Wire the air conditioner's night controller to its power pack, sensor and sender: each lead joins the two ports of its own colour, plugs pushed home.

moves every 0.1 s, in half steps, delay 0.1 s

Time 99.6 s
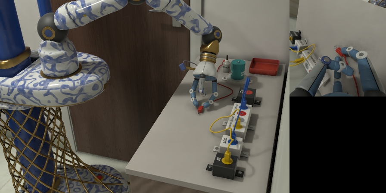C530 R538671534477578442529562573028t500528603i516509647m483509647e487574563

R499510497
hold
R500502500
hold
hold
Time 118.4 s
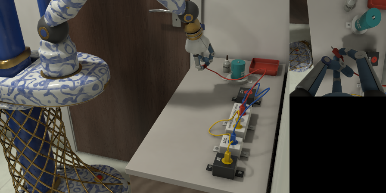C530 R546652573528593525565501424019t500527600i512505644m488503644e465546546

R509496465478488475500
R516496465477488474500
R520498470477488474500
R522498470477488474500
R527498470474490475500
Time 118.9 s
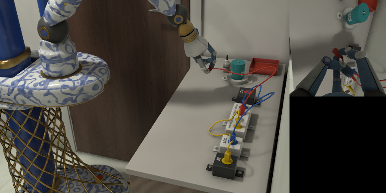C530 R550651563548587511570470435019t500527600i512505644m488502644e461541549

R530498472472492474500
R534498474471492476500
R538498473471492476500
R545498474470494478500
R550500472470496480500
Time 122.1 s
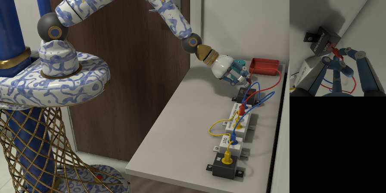C530 R582661544577558472556418485019t500527600i512505644m488502644e482568590

R500514500
R499516502
R499518502
R499520502
R500518500
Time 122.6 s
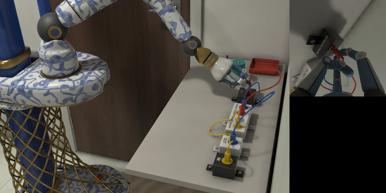C530 R581664545577557471556418486020t500527600i511508644m487504644e483571591

R500516500
R500516500
R500516500
R501516498
hold
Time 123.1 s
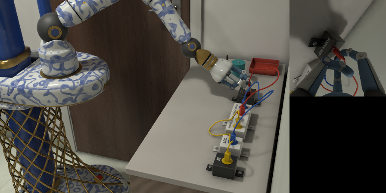C530 R581665545577557471555418486022t500527600i511510644m487506644e484572592

hold
hold
Rt500501503i506503499m494503499
Rt500501502
Rt500500499i506503499m494503499
Ri505503500m495503500
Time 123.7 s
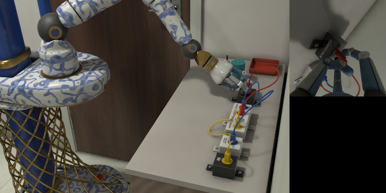C530 R581667545576558471556418486028t500528602i515513643m483508643e484573592

Ri501499502m499501502
Ri499497502m503500502
Ri497495502m504499502
Rt500500501i499497502m502500502
hold
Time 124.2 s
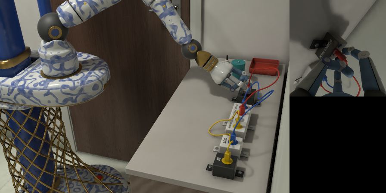C530 R581667545576558472556419486028t500528599i517511645m483509645e484573592

Rt500501502m500500501
Rt500501502
hold
R497498501502500501500t500500501
R479484508505500509500
R458470516507500519500
R443460518508500526500
R443460518509500528500
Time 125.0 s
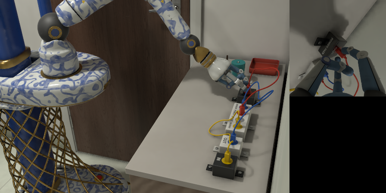C530 R577664547573563473561423483029t500528602i517510647m483510646e481566589

R464474512507500519500
R487490505503500508500
hold
hold
R482480505502500505500t500488521i498499500m502499500
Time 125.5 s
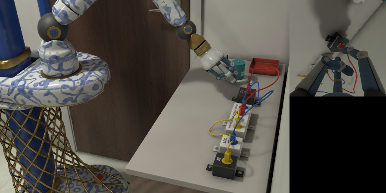C530 R569659550563574476571432480029t500528602i517510647m483510646e475555584

R466462511504500511500t500456541i503501500m497502500
R459454512505500513500t500450538i508504500m492505500
R460456515505500513500t500455522i513507500m487508500
R460456515505502513500t500471507i515509500m485509500
R458454516505502513500t500477502i516510500m484509500
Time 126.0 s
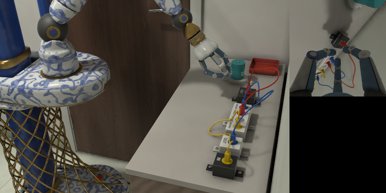C530 R561650552557579479576439478032t500481644i523513647m477513647e467545580

R458452516505500513500t500479501i516510500m483509500
R456450515505500513500t500480500i517510500m483509500
R444440521507500519500t500479500i517509500m483510500
R435430523508500521500t500480500i517509500m484510500
R445440519507500519500t500483500i516509499m484510499
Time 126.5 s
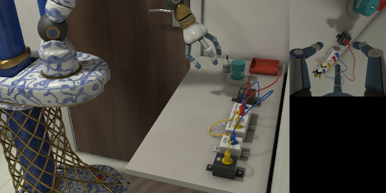C530 R548637557546587483583450475092t500446646i547527647m453527647e454534576

R466462513505500513500t500483500i516510499m484509499
R486482507t500485500i514508499m486508499
R495494502m491505500
Rt500495500i504502500
Rt500497500
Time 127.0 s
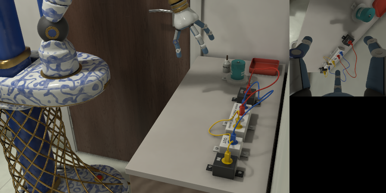C530 R539628560538591486587459474142t500420647i570540646m430540646e445529574

Rt500499500
hold
hold
hold
hold
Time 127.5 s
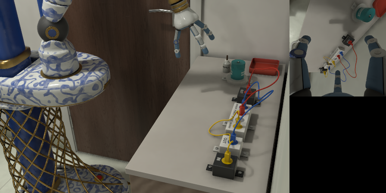C530 R539628560538591486588459474142t500418647i571541646m429541647e446529574

hold
hold
hold
hold
hold
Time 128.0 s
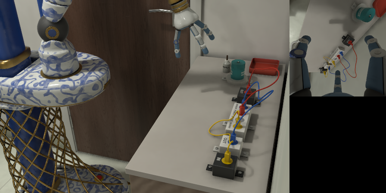C530 R539628560538591486588459474142t500418647i571541646m429541647e446529574

done
